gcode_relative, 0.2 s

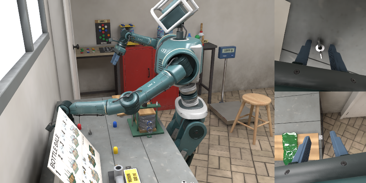R 436 -343 248, 46 16 -88, 35 -94 1, 44. L 593 364 12, 1 0 -100, 38 -92 0, 39. Base. Camera 235 1473 728, 2 -93 -36, -100 -1 -2

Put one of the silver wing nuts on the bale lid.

T2 G91 G1 X0.0 Y0.0 Z1.4 A0.0 B0.0 C0.0 S39.6
